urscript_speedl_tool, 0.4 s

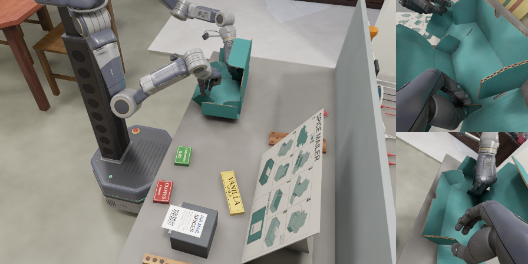R 20 830 1046, -3 100 2, 49 0 87, 21, tips 15 29 125, 24 65 125, 6 66 125, -10 40 66, -21 39 60. L 154 896 1245, 33 94 -3, 8 1 100, 0, tips 12 -38 123, 24 -48 124, 6 -50 121, -10 -43 56, -22 -42 51. Base. Camera 942, -1 72 70, 100 1 0

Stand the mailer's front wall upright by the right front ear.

speedl(in_tool([-0.010, 0.006, 0.066, 0.00, 0.00, 0.00]), a=5) # right
rq_move(245) # right
set_thumb([0.000, 0.015, 0.000]) # right
set_index([0.000, -0.018, 0.000]) # right
set_middle([0.000, -0.017, 0.000]) # right
set_ring([0.000, 0.000, 0.000]) # right
set_little([0.000, 0.000, 0.000]) # right
speedl(in_tool([0.000, 0.000, 0.000, 0.00, 0.00, 0.00]), a=5) # left
rq_move(255) # left
set_thumb([0.000, 0.000, 0.000]) # left
set_index([0.000, 0.000, 0.000]) # left
set_middle([0.000, 0.000, 0.000]) # left
set_ring([0.000, 0.000, 0.000]) # left
set_little([0.000, 0.000, 0.000]) # left
set_base([0.000, 0.000, 0.000])
